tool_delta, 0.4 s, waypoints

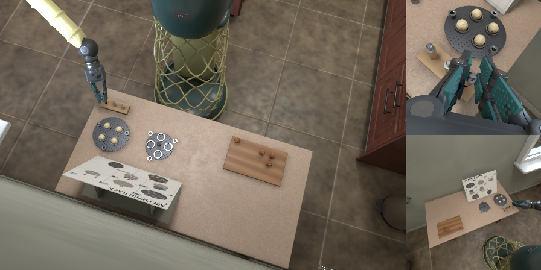R -429 1350 636, 15 70 -70, -98 0 -20, 16. Camera 1442, 3 95 32, 100 -3 0

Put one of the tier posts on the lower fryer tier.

R618524594475499524493
